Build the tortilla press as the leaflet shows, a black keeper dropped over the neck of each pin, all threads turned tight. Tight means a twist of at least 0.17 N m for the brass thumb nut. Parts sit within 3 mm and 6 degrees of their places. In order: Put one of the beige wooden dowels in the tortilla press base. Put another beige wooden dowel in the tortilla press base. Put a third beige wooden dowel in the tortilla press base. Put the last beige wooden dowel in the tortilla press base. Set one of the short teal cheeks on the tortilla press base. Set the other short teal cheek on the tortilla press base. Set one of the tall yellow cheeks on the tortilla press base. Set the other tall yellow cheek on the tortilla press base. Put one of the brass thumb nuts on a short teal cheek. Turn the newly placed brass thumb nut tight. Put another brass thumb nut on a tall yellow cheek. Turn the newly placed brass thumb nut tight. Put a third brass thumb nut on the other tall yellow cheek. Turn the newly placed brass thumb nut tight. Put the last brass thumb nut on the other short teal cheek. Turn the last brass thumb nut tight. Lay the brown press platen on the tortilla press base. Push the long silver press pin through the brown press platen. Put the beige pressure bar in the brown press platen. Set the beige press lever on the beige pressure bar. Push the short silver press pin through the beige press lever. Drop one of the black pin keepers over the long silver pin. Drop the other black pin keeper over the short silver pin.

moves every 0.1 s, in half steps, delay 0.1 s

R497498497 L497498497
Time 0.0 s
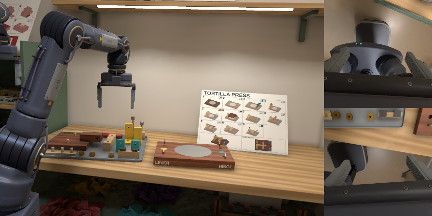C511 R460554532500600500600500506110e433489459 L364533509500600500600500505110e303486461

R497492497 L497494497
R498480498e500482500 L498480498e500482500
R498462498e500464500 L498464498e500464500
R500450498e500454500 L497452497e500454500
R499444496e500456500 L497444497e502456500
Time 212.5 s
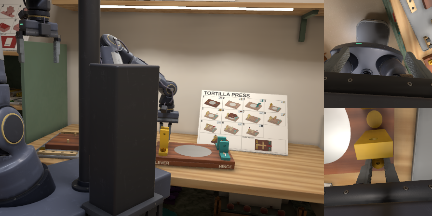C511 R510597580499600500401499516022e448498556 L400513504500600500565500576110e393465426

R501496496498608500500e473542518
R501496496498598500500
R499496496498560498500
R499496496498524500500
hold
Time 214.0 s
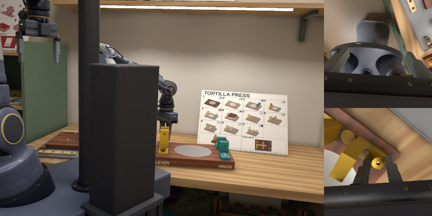C511 R510597580499600499440500580030e442507560 L400513504500600500565500576110e393465426

R500498498500494500500
R500498498500456500500
R500500498502416500500
R501498496502396502500e522468487
R499498496500394502500
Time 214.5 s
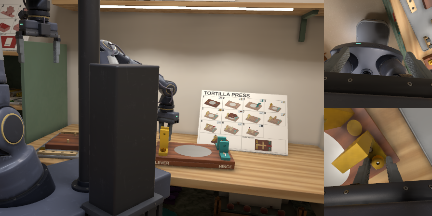C511 R510597580499600500413499550030e444504558 L400513504500600500565500576110e393465426

R500498498500396500500
R500498498502396500500
R501498496502392502500
R501498496502394502500
R500496498502394500500e531470481
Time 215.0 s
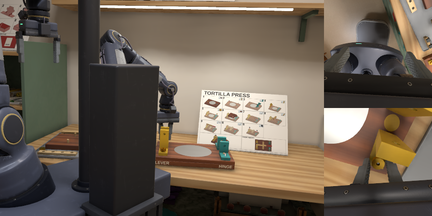C511 R510597579499600499410499456030e452494554 L400513504500600500565500576110e393465426

R500496498502392500500
R500498498500394500500
R502498498500394500500
R502498498500396500500
R499498496502394502500
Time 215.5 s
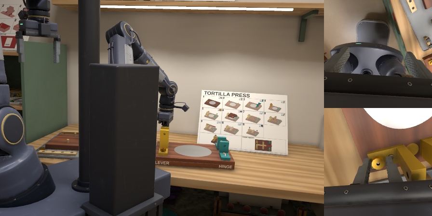C511 R510597580499600499486499401030e461486548 L400513504500600500565500576110e393465426

R499498496502394502500
R499498496500396500500
R500498498500394500500e530490486
R500498498502394500500
R502498498502394502500
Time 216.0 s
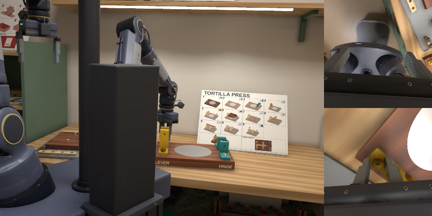C511 R510597580499600499575500434030e472481543 L400513504500600500565500576110e393465426

R502496498500394502500
R502498498500396500500
R500498498502394500500
R499498496502394500500
R499498496502396502500
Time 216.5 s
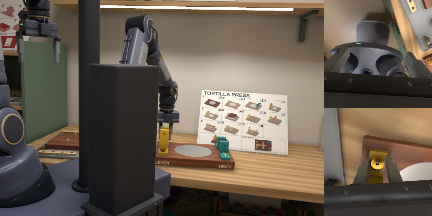C511 R510597580499600500597501526030e480479539 L400513504500600500565500576110e393465426

R499498496500394502500
R500498498500394500500
R500498498502394500500
R500498498502402500500
R502498498502438500500
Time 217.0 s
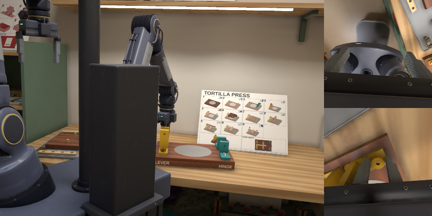C511 R510597580499600499533501594030e486478536 L400513504500600500565500576110e393465426

R500498498500478500500
R500498498500496500500
R500498498500500500470
hold
hold
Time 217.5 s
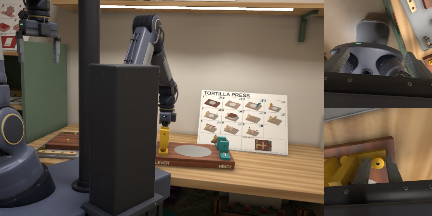C511 R510597580499600499515501599030e487478535 L400513504500600500565500576110e393465426

hold
hold
hold
R500498498500508500500e493500504
R500498498500544500500e487500507
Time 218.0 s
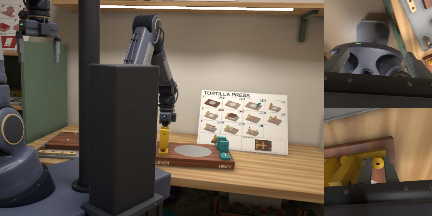C511 R510597580499600499515501599022e487478535 L400513504500600500565500576110e393465426

R500498498500582500500
R500498498500602500500
R500498498500604500500
R500498498498608500500
R500498498498604500500
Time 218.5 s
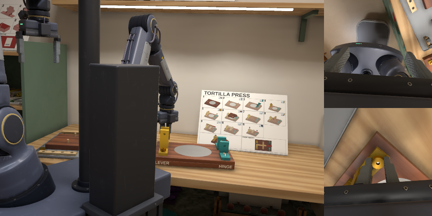C511 R510597580499600500581501558022e483478537 L400513503500600500565500576110e393465426

R502498498498606500500
R502498498498606500500e468508515
R502498498498608498500
R502498498498606498500
R502498498500604500500
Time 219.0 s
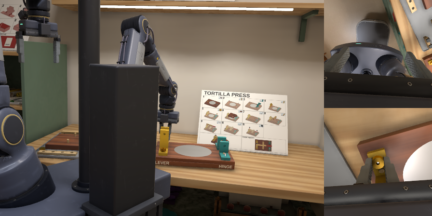C511 R510597580499600499594501465022e476480540 L400513504500600500565500576110e393466426

R502498498500606498500
R502498498500608498500
R502498498498606498500
R502498498498608498500e456522526
R502498498498604498500
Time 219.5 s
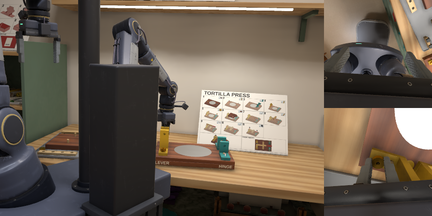C511 R510597580499600499523500403022e468483544 L400513504500600500565500576110e393466426

R502498498498606498500
R502498498498604498500
R502498498498606498500e454532526
R501498496498608498500
R501498496498608498500
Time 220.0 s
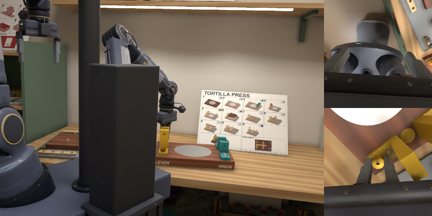C511 R510597580499600500431499427022e457489550 L400513504500600500565500576110e393465426

R501498496498604498500e462538522
R501498496498606498500
R501498496498606498500
R501498496498606500500e468542521
R501498496500606500500
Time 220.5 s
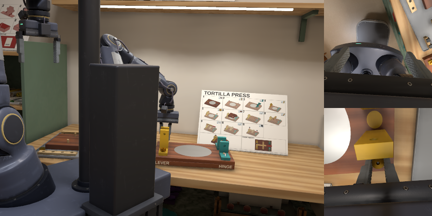C511 R510597580499600500401499515022e448498556 L400513504500600500565500576110e393465426

R501496496498608498500
R501496496498598498500
R501496496500562500500
hold
R501496496500504500500
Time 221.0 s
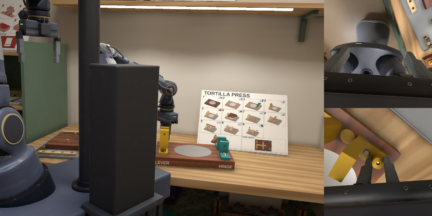C511 R510597580499600500440499580022e442506559 L400513504500600500565500576110e393465426

hold
hold
R499496496500498500510
R499496496500498500508
hold
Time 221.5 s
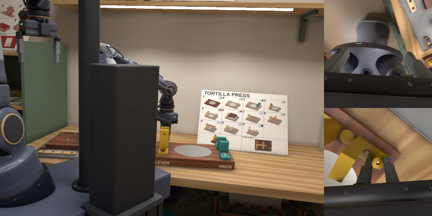C511 R510597580499600500440499580023e442507559 L400513504500600500565500576110e393465426

R500498498
hold
hold
R502500498500494500500
R502500498500458500500e503494497
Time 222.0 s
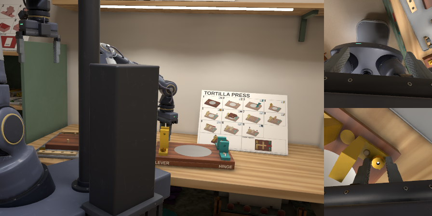C511 R510597580499600500440500580030e442507559 L400513504500600500565500576110e393465426

R500498498500418500500
R499498496502398500500
R499498496502392500500
R501498496502394500500e526466486
R500496498500396502500
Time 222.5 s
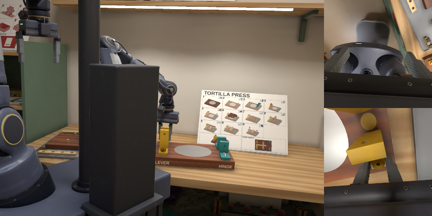C511 R510597579499600500401499513030e447500556 L400513503500600500565500576110e393466426

R500498498500396502500
R502498498502394500500
R502498498502392500500
R500496498500396500500e533472481
R500498498500394502500
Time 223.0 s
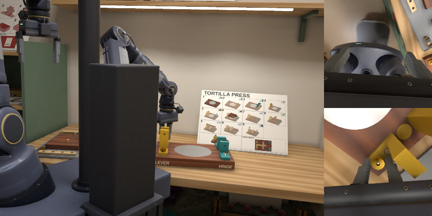C511 R510597580499600499434499425030e455491552 L400513503500600500565500576110e393465426

R499498496502396502500
R502498498502394502500
R500498498502394500500e533482483
R500498498502394500500
R499498496500392500500
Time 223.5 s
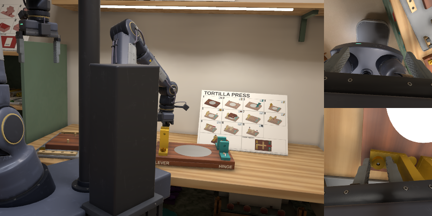C511 R510597580499600500526500403030e466484546 L400513504500600500565500576110e393465426

R502496498500396500500
R502496498500396500500
R502498498502394502500
R499498496502394502500
R499498496502394500500
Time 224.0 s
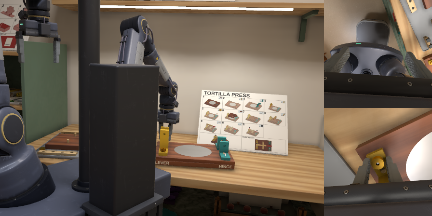C511 R510597580499600500595501468030e476480541 L400513504500600500565500576110e393465426

R500498498500394500500
R500498498500396500500
R500498498502396500500
R499498496502394502500
R501498496500394502500
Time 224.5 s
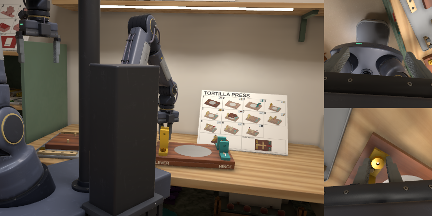C511 R510597580499600500579501561030e483478538 L400513504500600500565500576110e393465426

R502498498500396500500e511500496
R500498498502402500500
R500498498502436500500
hold
R500498498500496500500
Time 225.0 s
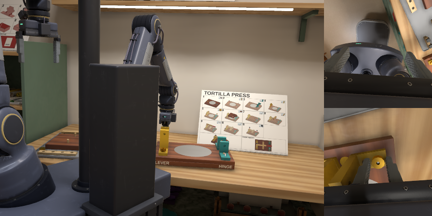C511 R510597580499600499515501599030e487478536 L400513503500600500565500576110e393465426

R500498498500500500470
hold
hold
hold
hold
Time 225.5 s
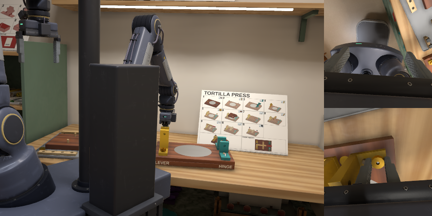C511 R510597580499600499514501599023e487478536 L400513504500600500565500576110e393465426

hold
R500498498500508500500
R500498498500544500500
R500498498500582500500
R500498498500602500500
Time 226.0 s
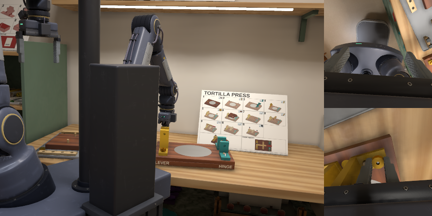C511 R510597580499600499535501594022e486478536 L400513503500600500565500576110e393465426

R500498498500608500500
R500498498498606500500
R500498498498606500500e473506516
R500498498498606500500
R500498498498608500500
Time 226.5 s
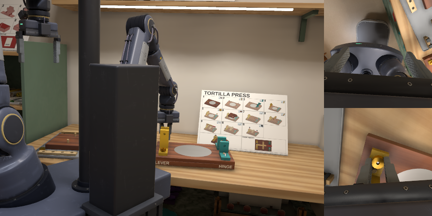C511 R510597579499600500597501523022e481479538 L400513503500600500565500576110e393465426

R502498498498606500500
R502498498498606498500
R502498498498606498500
R502498498500606498500e463514518
R502498498500606498500
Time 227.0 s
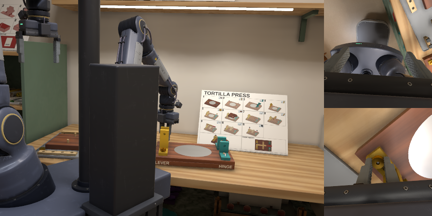C511 R510597580499600499573501432022e474480542 L400513504500600500565500576110e393465426

R502498498500606498500
R502498498498606498500
R502498498498608498500
R502498498498604498500e454528526
R503498497498606498500
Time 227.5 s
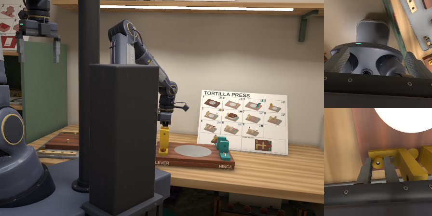C511 R510597580499600500483500401022e464485547 L400513504500600500565500576110e393466426

R503498497498606498500
R501498496498606498500
R501498496498604498500
R501498496498608498500e460540525
R501498496498606500500
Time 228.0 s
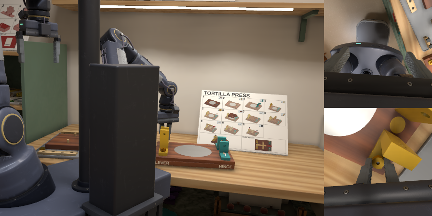C511 R510597580499600500409499458022e453493553 L400513504500600500565500576110e393465426

R501498496498608500500
R501498496498608498500e467542519
R501498496498606498500
R501498496498606500500
R501498496498600500500e477540517
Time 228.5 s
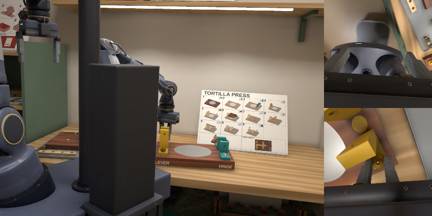C511 R510597580499600500415499553022e445502558 L400513504500600500565500576110e393465426

R501498496498562498500
hold
hold
R499498496500500500500
hold
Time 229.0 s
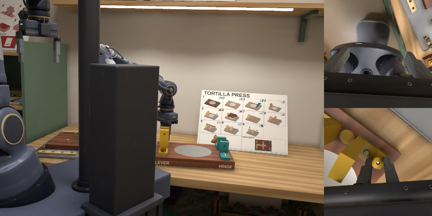C511 R510597580499600500441500580022e442508560 L400513504500600500565500576110e393465426

R499498496500500500510
R499498496500500500508
hold
hold
hold
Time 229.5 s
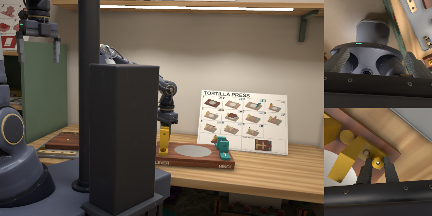C511 R510597580499600500441500581026e442508560 L400513504500600500565500576110e393465426

hold
hold
hold
R502498498500492500500
R502498498500456500500
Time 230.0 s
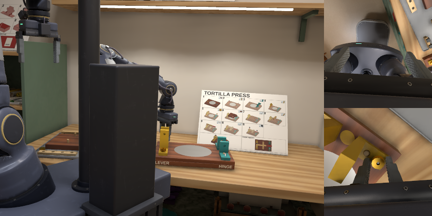C511 R510597580499600499440500580030e442508560 L400513504500600500565500576110e393465426

R500498498502416500500
R500498498502398500500
R499498496500394502500e524468487
R502498498500396502500
R502498498502396500500
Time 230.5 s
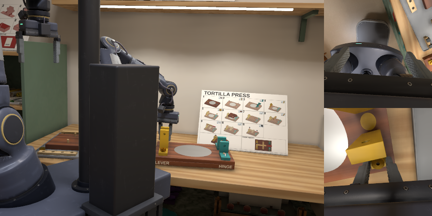C511 R510597580499600499401499513030e446501557 L400513503500600500565500576110e393466426

R500498498502396500500
R499498496502392502500e531466481
R502498498502394502500
R500498498500396500500
R500498498500396500500
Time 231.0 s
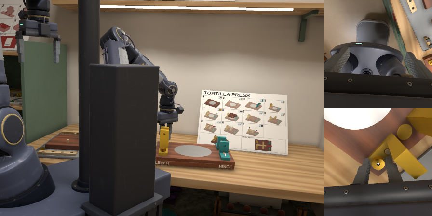C511 R510597580499600500435499424030e455491552 L400513504500600500565500576110e393465426

R500498498502396500500
R502496498502394502500
R499496496500394502500
R500498498500394500500
R500498498502394500500e532486485
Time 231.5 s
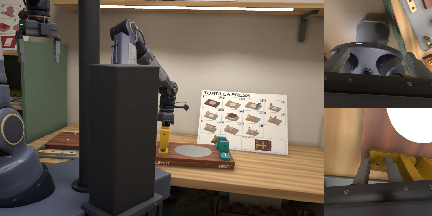C511 R510597580499600499527500404030e466484546 L400513504500600500565500576110e393465426

R502498498502396500500
R499498496500396502500
R499498496500394502500
R502498498502396500500
R502498498502394500500
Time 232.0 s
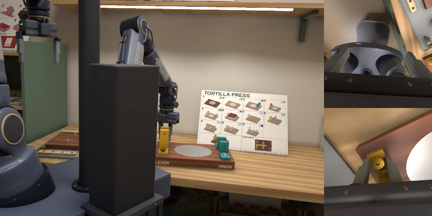C511 R510597580499600499594501467030e475480542 L400513504500600500565500576110e393465426

R499498496502392500500
R499498496500394500500
R500498498500396500500
R502498500502396502500
R502498498502394502500
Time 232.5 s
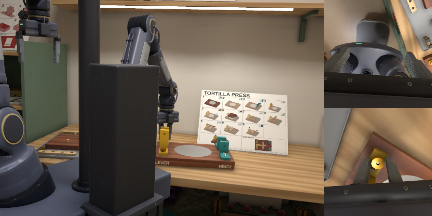C511 R510597580499600499579501561030e482479538 L400513504500600500565500576110e393465426

R499498496502394500500
R499498496500400500500
R500498498500440500500
R500498498500478500500
R500498498
